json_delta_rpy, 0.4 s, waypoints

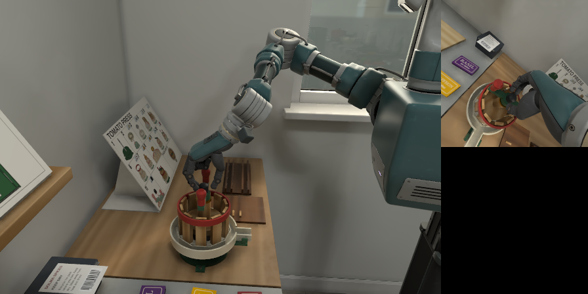R 492 52 206, 1 0 -100, 97 25 1, 28, tips 15 25 124, 24 68 126, 6 69 125, -10 40 66, -21 39 59. Base. Camera 292 682 609, 23 -88 -42, -97 -26 2

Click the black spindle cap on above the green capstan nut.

{"arm": {"position": {"x": 0.5, "y": 0.8, "z": -3.7}, "grip": 0.04, "thumb": {"thumb_x": 0.0, "thumb_y": 6.3, "thumb_z": 0.1}, "index": {"index_x": -0.9, "index_y": -6.9, "index_z": -0.8}, "middle": {"middle_x": 0.0, "middle_y": -7.5, "middle_z": -0.6}, "ring": {"ring_x": -0.1, "ring_y": 0.1, "ring_z": 0.0}, "little": {"little_x": 0.3, "little_y": 0.0, "little_z": 0.1}}}
